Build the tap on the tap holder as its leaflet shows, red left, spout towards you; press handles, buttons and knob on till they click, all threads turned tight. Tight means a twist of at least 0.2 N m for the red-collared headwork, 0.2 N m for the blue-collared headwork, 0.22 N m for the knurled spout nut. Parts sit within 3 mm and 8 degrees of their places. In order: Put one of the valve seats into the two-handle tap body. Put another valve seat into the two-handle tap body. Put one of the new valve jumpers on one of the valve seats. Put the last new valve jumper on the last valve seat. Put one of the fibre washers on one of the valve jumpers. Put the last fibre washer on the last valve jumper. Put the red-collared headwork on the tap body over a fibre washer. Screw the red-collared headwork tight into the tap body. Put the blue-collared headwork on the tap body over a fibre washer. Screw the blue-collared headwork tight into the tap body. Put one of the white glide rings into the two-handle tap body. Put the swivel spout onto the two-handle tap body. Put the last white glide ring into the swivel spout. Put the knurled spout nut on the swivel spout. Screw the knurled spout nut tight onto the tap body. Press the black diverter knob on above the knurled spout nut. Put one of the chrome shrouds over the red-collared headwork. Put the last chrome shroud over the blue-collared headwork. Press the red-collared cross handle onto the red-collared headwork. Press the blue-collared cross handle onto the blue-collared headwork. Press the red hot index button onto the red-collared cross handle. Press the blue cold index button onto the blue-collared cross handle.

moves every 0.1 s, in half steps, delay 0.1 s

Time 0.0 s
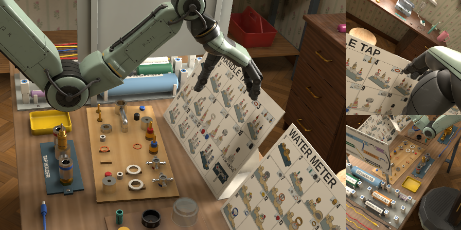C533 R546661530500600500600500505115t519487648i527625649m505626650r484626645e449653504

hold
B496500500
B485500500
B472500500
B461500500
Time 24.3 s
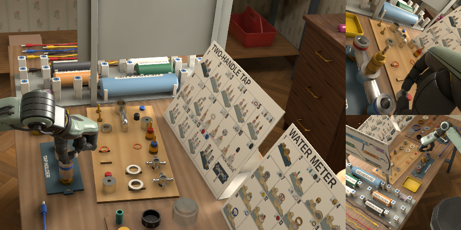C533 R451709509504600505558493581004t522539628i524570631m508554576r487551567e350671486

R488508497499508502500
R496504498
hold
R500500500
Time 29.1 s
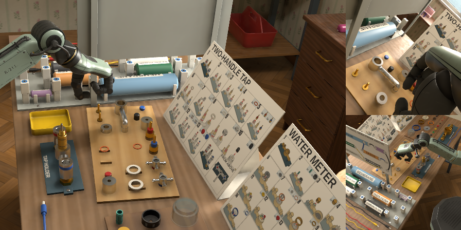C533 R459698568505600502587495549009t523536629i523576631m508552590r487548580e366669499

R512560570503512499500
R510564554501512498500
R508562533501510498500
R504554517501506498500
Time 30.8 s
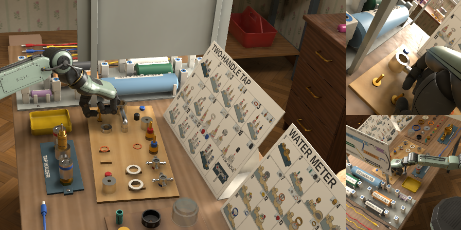C533 R462725582506600502592494539005t522539629i524573631m508552590r487548580e370667506

Ri501495500
Rt499502500i500495500
Rt500503500i500495500
Rt500504500i500495500
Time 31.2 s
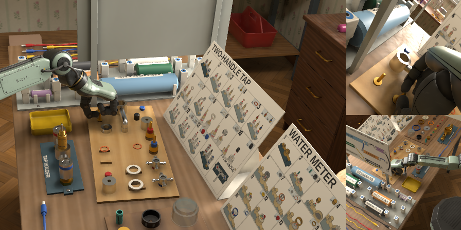C533 R462726582506600502592494539000t522542629i525567631m508552590r487548580e370667506

Rt500505500
Rt500501499i500499499m500500499
Rt501503497i501497497m500500497r500500498
Rt501505496i501494496m500499496r500500496
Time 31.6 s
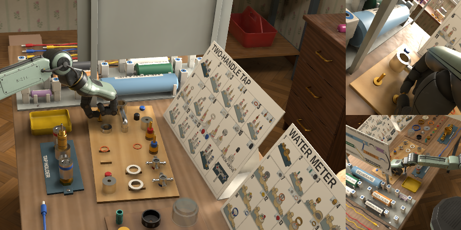C533 R461726582506600502592494539000t522544630i525565632m508552590r487548580e370667506

Rm500500496
R500498500m500500496r500500496
R499486497t501505498m500500496r500500497
R496470494m500500496r500500497
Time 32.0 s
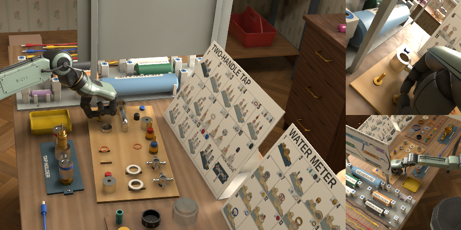C533 R461726582506600502592494539000t522544628i525564630m508552585r487549576e370667506

R487456479m500500496r500501497
R475450460
R463454442m500500496r500501497
R455458430500502500500
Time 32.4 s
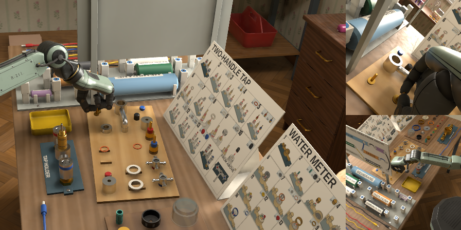C533 R458716575506600502592494539000t522544628i525564630m508552580r487549572e363669499

R449464423m500501497r500501497
R448470420
R451476424
R454482427499502502500m500501499r500501498
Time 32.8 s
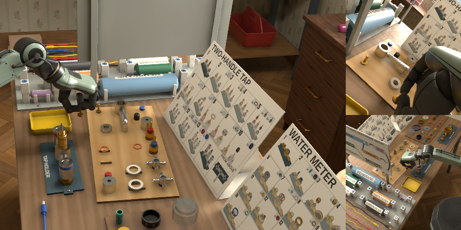C533 R446708558507600503592493538000t522544628i525564630m508553577r487551569e350671487

R459490436
R467494450
R478500465
R488506478
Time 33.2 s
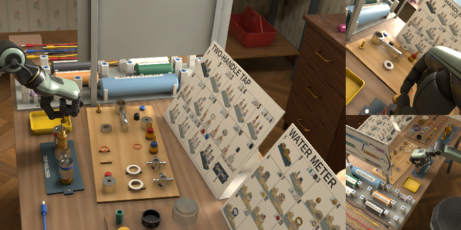C533 R439705546506600503593493537000t522544628i525564630m508554576r486551567e341671480

R494506489
hold
hold
hold
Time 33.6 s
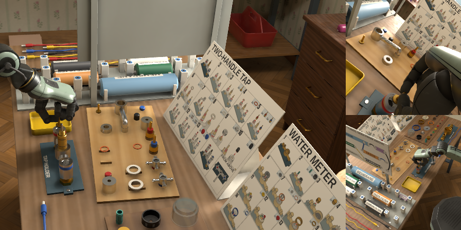C533 R437706543506600502593494537000t522544628i525564630m508554576r486551567e338670479

hold
R500502500
R500506500
R500510500
R500510500
R500510500
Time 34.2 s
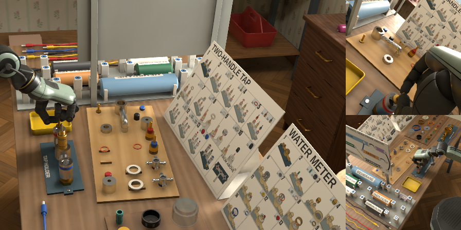C533 R437708543506600502593494537000t522544628i525564630m508554576r486551567e338670479

R500512500
R500512500
R500510500
R500510500
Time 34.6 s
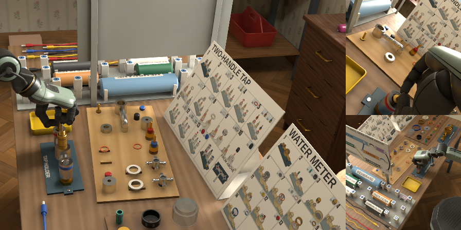C533 R437710543506600502593494537000t522544628i525564630m508554576r486551567e338670478

R500510500
R500508500
R500506500
R500504500
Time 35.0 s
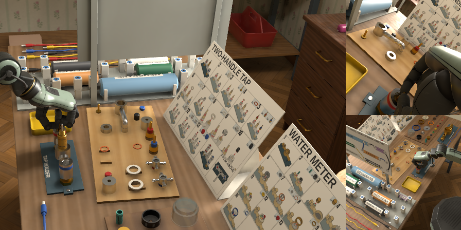C533 R437712543506600502593494537000t522544628i525564630m508554576r486551567e337670478

R500504500
hold
hold
hold
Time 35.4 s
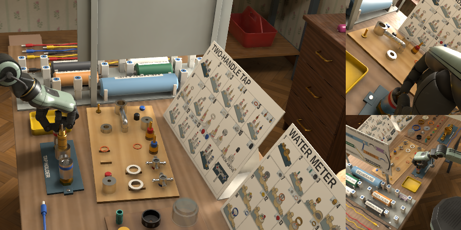C533 R437713543506600502593494537000t522544628i525564630m508554576r486551567e337670478

Rt501503499i500498499
Rt500500499i500499500
Rt500499500i500501500
Rt500499500
Rt500499500i500501500
Ri500501500
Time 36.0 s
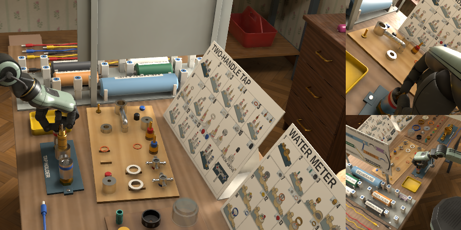C533 R437713543506600502593494537000t522543628i525565630m508554576r486551567e337670478

Rt500495500i499506500m500500501r500500501
Rt501494500i499508499m500499506r500498506
Rt501496501i499507500m500498509r500497509
Rt501500500i500503500m500498509r500498509
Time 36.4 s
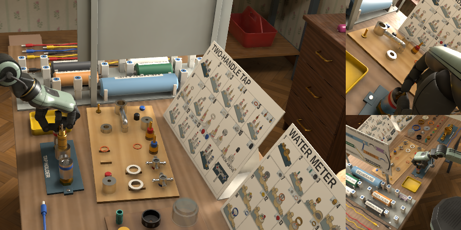C533 R437713543506600502593494537006t522538628i524572630m508553579r487550570e337670478

R500492500t500499501i499503501m499500507r500499507
R499478502t500499500m499501505
R507470516m500500503
R518472540i500501500m500500502r500500501
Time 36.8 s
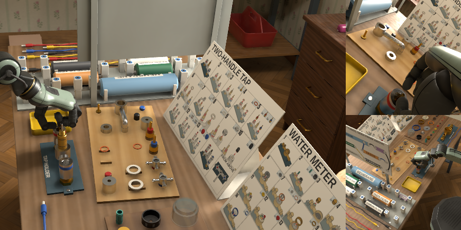C533 R437711543506600502593494537008t522537629i524575631m508552588r487548579e338670478

R528482563
R536492580
R540500588500498500500
R539504589
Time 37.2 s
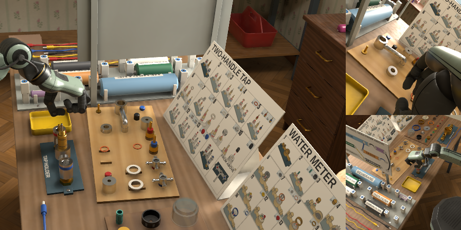C533 R444707559506600502593494537009t522536629i524576631m508552589r487548579e353671489

R536508586
R536512586
R537518584
R535522579503498499500
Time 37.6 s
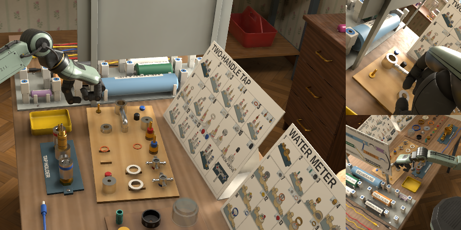C533 R452709578505600502592494538009t522536629i524576631m508552589r487548579e365669503

R529526566
R524528551
R516528535
R508526518
